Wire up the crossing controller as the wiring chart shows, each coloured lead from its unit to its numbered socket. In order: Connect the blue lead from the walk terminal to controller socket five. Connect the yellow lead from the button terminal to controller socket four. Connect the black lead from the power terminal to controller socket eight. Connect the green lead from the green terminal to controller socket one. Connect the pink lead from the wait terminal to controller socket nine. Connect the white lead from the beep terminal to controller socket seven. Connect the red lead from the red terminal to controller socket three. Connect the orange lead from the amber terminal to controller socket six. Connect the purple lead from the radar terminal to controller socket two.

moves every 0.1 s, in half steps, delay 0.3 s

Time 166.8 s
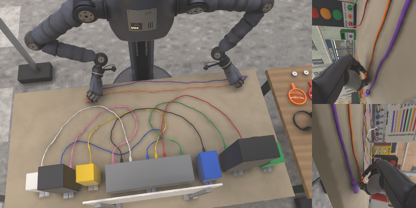C568 R418816390437568463543491410004t512534624i515562625m506544574r490540566l479539560e364752436 L622816413574568500492509599004t512467624i515439625m506457575r490460566l478461559e625720465

R499498497t504505499i501495499 L500498500t505481493i503517493m500500497r500500497l501500497
R500486493t504513495i502486495m500499497r500500498l500500498 L499484497t505475490i504523490m500500497
R503472488500498500500t505520492i504479492m500500497r500500497l501500497 L497466493500502500500t504480492i503519492m500500497r500500497
R509464475500492500500t501513495i502487495m500500497 L495458489501512498500t503488496i500512496m500500497r500500497l501500498
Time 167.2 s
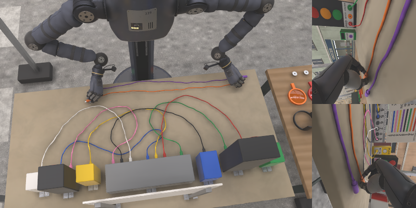C568 R418816390437568463543491410002t512535625i515561626m506544574r490540566l479539560e364752436 L623816413574568500492509599001t512465624i516441625m506457574r490460566l479461559e625720465

R516464462501486503500t501510497i501491497m500500497r500500497l501501497 L494460484502524497500t505492498i498509497m500500497l501500498
R524466446501482503500m500500497r500500497 L491464474502530494500m500500497r500500497l500500498
R531468432501480503500m500500497l500500498e500490464 L486466467498534492500m500500497r500500497l500500498
R538470429501476506500t502512496i502489496m500500497r500500497l500500498e503494459 L485470458496534488500t503490497m500500497l500500498
